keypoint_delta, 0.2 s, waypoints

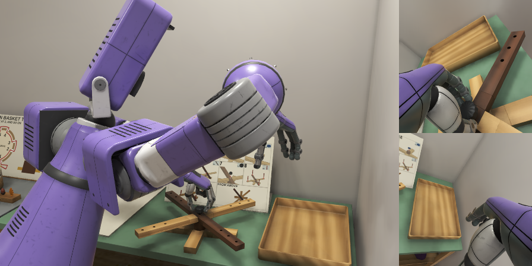R 182 318 935, 0 100 0, 76 0 65, 96, tips 15 -12 123, 21 106 124, 4 106 125, -13 107 122. L -1 601 1251, -1 100 0, -100 -1 3, 29, tips 15 -25 124, 25 -69 125, 6 -69 126, -10 -42 57. Base. Camera 699, 0 26 97, 100 0 0

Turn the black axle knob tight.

R500500500 L500500499491500483511500518t500507500i499494500m500494499r500501505 B500500500
